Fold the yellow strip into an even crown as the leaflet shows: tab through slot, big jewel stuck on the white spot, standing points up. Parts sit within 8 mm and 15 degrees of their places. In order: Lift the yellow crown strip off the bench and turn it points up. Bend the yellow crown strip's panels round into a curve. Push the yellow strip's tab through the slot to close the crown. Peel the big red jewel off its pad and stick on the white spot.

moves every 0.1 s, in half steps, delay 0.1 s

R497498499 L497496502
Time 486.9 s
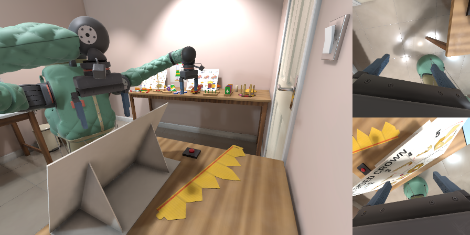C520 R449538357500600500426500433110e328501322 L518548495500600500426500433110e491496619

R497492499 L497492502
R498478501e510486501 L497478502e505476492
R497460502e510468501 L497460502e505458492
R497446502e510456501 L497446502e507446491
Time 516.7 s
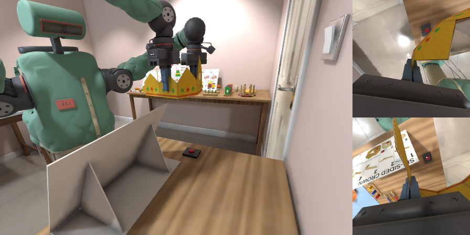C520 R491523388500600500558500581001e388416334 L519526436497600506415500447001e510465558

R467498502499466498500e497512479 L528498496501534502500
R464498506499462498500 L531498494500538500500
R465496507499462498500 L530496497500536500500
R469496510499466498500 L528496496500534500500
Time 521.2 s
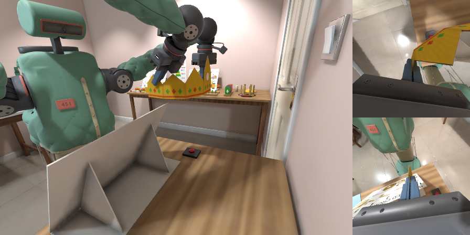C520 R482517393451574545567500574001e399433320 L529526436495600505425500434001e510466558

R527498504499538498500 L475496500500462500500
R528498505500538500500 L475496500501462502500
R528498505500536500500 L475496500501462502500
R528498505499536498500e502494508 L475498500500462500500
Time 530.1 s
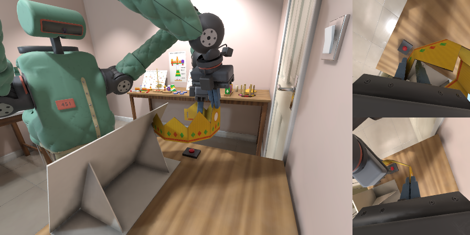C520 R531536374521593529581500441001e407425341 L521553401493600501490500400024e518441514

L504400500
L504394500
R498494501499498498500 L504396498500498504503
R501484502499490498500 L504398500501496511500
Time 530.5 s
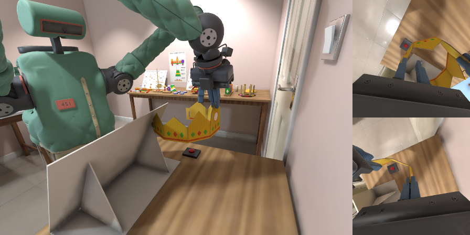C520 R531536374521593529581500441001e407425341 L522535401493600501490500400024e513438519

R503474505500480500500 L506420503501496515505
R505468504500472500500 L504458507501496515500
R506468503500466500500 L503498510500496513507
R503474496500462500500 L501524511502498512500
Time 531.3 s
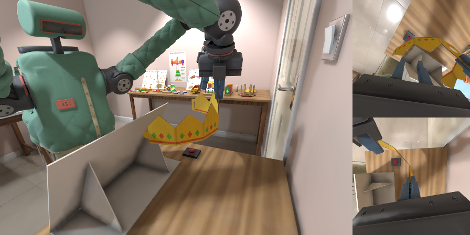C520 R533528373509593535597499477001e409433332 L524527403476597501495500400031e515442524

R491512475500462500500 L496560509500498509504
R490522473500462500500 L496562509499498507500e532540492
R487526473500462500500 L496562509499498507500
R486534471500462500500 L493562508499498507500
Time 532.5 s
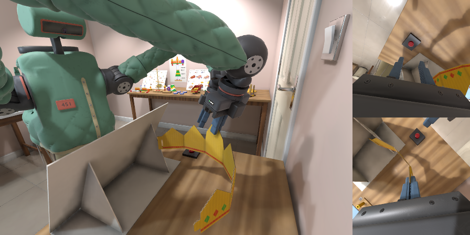C520 R525554356479593529581500558001e419459316 L522569408459591500499500400040e529462520

R475570484500462500500 L487556505500496509500
R478572489500462500500 L484552504500496509500
R478568494500464500500 L483548502499498507503
R480560497498470501500 L483538502499498507500
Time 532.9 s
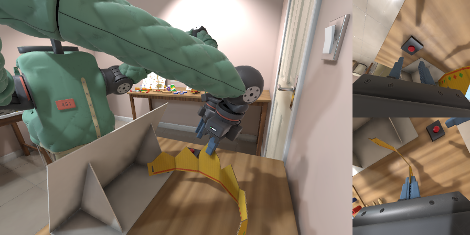C520 R521569352472593523562500578001e422469313 L519581409453589499501500400040e533468518

R482550501497476499500e527538508 L485528501
R488532502499482498500e523530508 L488516502500498504500
R490516503e517524507 L491506500
R496504502500496500500
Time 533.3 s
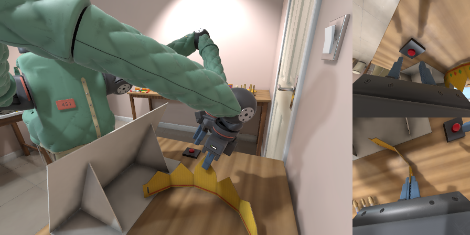C520 R518579352469593517549500587001e424472313 L517587409450587499503500400043e534471516

hold
R498500501
hold
hold
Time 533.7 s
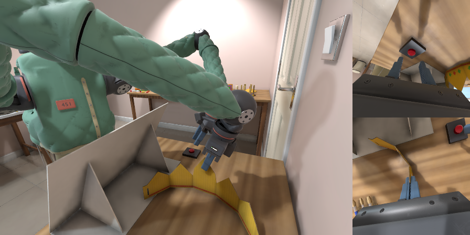C520 R518579353467593517548501588001e425472314 L517587409450587499503500400043e534471516

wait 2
R498478501 L494490501499504498500
R501456502 L493480499498508496500
R506434503501504497500 L496464493497518490500
R515428506501510497500 L503450485495528487500
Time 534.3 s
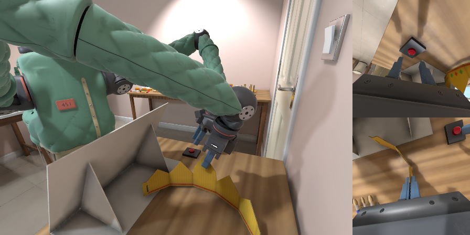C520 R519574353468593517548501588001e423469314 L516586409451587500499499400043e534469516

R525428505501522497500 L512438475492534486500
R533436502500532500500 L520432471492534486497
R537448501500536500500 L524434469493530488500
R536456499500538500500e520504521 L526436468495526487500
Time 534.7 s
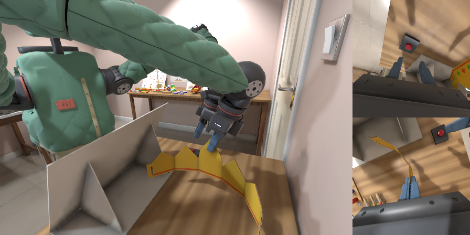C520 R525561354472593522562500578001e423465316 L519573404461592506476496403040e532462512

R534462495502540499500e517502518 L525440471496524488500
R531466494502540499500e517508514 L523442471495522491500
R527470492499540498500 L523446471495520491500
R526474493500540500500 L524450473495518491500
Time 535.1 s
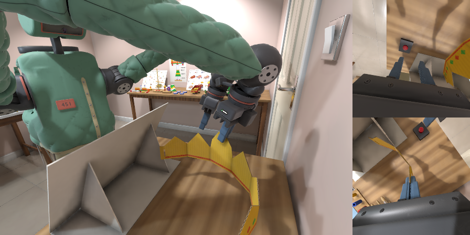C520 R532554353479593530582500558001e423462319 L525562398469595508459495409040e530457508

R527474490500540500500 L526450472495518491500
R524476489500538500500 L524452473495518491500
R522478490499538498500 L523454471497520490500
R519480490499540498500 L522456474498520492497
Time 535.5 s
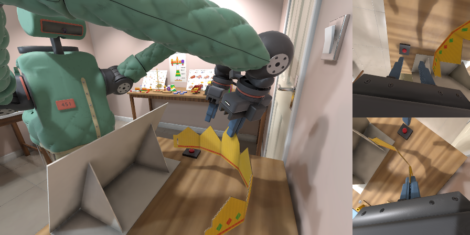C520 R538550351487593533593500536001e422461319 L530553393475596509449494414040e529453505

R518480488502540499500 L524458473495518491500
R517480489502538499500 L525458475495518491500
R517482489500540500500e506516494 L524460473495520491500
R514484488500540500500e503518489 L522464474495522491500
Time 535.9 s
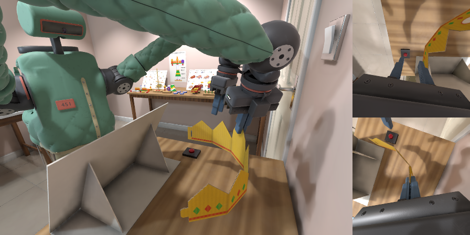C520 R543546348499593536600500505001e420457319 L537544386483598509436496424037e527449500

R511486487500540500500e503512494 L524468473494524489500
R508486486499538498500 L525472475495526487500
R507486492499534498500 L521482480496524488500
R503488494500528500500 L516490484495520491500
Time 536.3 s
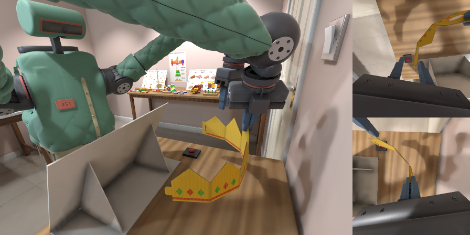C520 R545544346508593535598500480001e418456318 L541539382491599508425498434037e527448498

R501492497500518500500 L510502490497510495500
R499496498500510500500 L504510495498504496500
hold
R496496497
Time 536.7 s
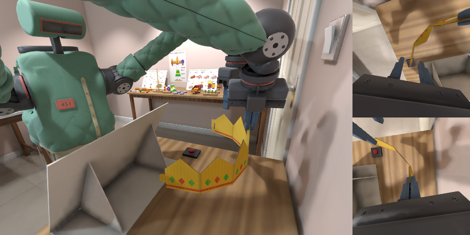C520 R546543345513593533594500466001e417453319 L544539379496600507419500441037e527448496

L496496500
hold
hold
hold
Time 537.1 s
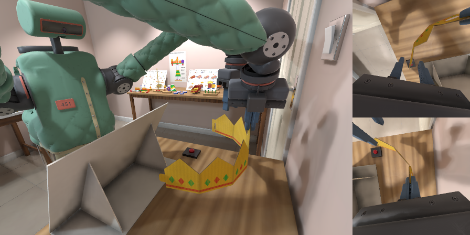C520 R546543345513593533594500466001e417453319 L544540379496600506419500442037e527448496

hold
L496514500500498500495
L496536500500498500489
L494562501500496500500
L492578502500496500495
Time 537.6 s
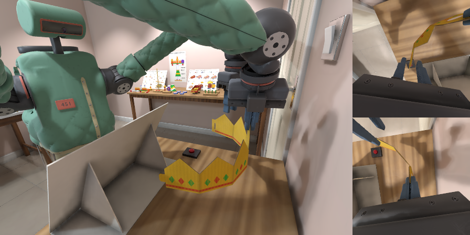C520 R546543345513593533594500466001e417453319 L544545379496600506419500441026e529450495

L492576502500496500500
L492562502500496500500
L493542499e519530481
L494524501e515524485
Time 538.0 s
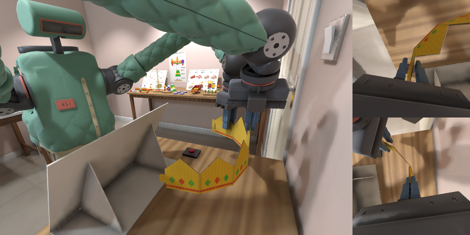C520 R546543345513593534594500466001e417453319 L543560380495600507421500438021e532455492

R496496502500502500500 L496508500
hold
hold
L498496501500500500479
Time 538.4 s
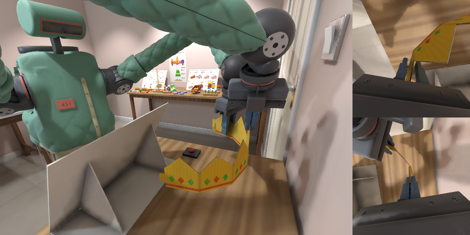C520 R546543345513593533594500465001e417452319 L543563379495600506421500438021e532455492

hold
hold
hold
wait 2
R497496499
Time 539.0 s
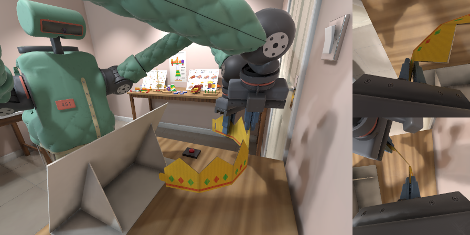C520 R546543345513593533594500465001e417452319 L543563380495600506421500438001e532456492

hold
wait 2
R496496500500500500533
hold
hold
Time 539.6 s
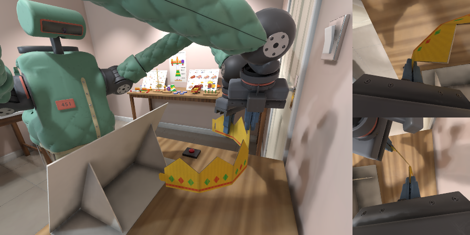C520 R546543345513593533594500465013e417453319 L543563380495600506421500438001e532456492

hold
hold
hold
R496488497
R493470490
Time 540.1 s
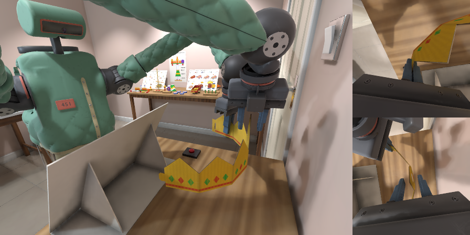C520 R546543345513593533594500465034e417453319 L543563380495600506421500438001e532456492

R490446482
R488426474 L496496500
R485422472502492499503 L497496499
R482438476505478502500 L499496498499502498500
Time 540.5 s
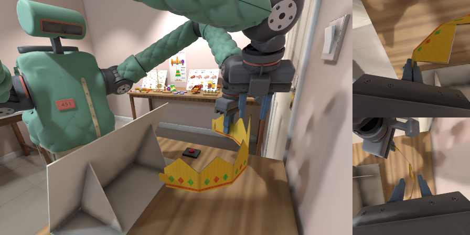C520 R544529340512593534594500467034e413448318 L543563380495600506421500438001e532455492

R479454477509466504500 L504498498500506500500
R475464475512462505500 L510498497500510500500
R466466471515464506500e520546482 L519498497500516500500
R454472470515464506500 L523496497500522500500
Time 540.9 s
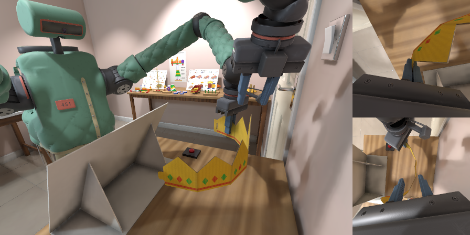C520 R541522336501591541599504488037e413453315 L545563379496600506418500443001e532456491

R444480476515466506500 L531498499500528500500
R435492481516466505500 L541500500500534500500
R429506491518468504500 L547500499500538500500
R425516504518470504500 L548502497500540500500
